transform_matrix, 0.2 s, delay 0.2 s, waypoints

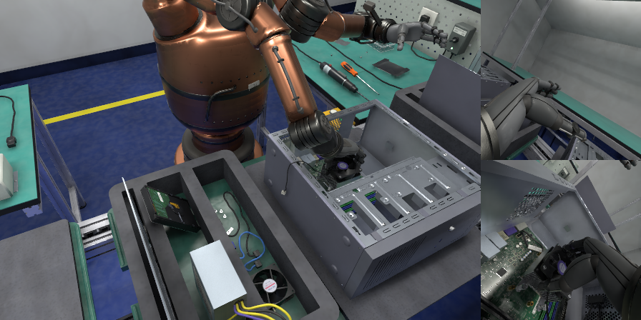R 567 110 111, 3 14 -99, -3 99 14, 64, tips 15 1 105, 17 78 105, 3 78 105, -11 78 102. L 481 360 356, 88 -48 -1, -46 -83 -31, 81, tips 13 10 103, 18 -89 104, 3 -89 105, -11 -90 102. Camera 996 -390 734, -63 31 -71, 44 90 1
right matrix: -0.999 -0.028 0.031 0.567 -0.024 0.990 0.141 0.110 -0.035 0.140 -0.990 0.111; gripper: 0.064; thumb: 0.015 0.001 0.105; index: 0.017 0.078 0.105; middle: 0.003 0.078 0.105; ring: -0.011 0.078 0.102
left matrix: -0.141 -0.463 0.875 0.481 -0.280 -0.830 -0.483 0.360 0.950 -0.313 -0.013 0.356; gripper: 0.081; thumb: 0.013 0.010 0.103; index: 0.018 -0.089 0.104; middle: 0.003 -0.089 0.105; ring: -0.011 -0.090 0.102

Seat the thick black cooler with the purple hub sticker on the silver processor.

right matrix: -0.999 -0.029 0.033 0.567 -0.024 0.990 0.141 0.110 -0.036 0.140 -0.989 0.114; gripper: 0.051; thumb: 0.016 0.044 0.095; index: 0.017 0.053 0.103; middle: 0.003 0.066 0.104; ring: -0.011 0.072 0.102
left matrix: -0.141 -0.462 0.875 0.480 -0.280 -0.830 -0.483 0.360 0.950 -0.313 -0.012 0.356
